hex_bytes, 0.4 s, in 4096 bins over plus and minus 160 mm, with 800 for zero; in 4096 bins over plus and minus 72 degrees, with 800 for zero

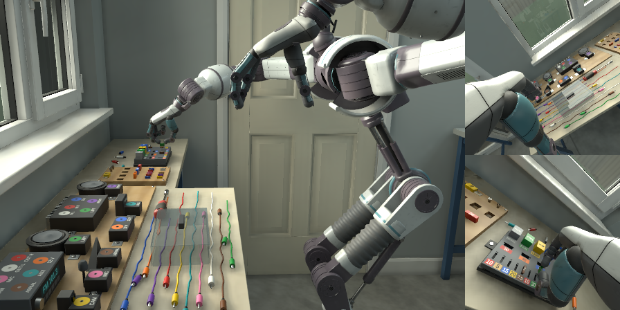R -293 416 1813, -4 99 9, -100 -5 3, 3, tips 24 40 134, 27 72 136, 9 56 79. L 86 117 922, 0 100 0, 100 0 -1, 119, tips 22 14 152, 30 -130 154, 6 -130 154. Base. Camera 487, 0 25 97, 100 0 0

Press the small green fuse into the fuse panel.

7BF80D85D800800800FFF7FF7B58267F584181C8008007F1800800800800800800000800800800800800800800800800800800800
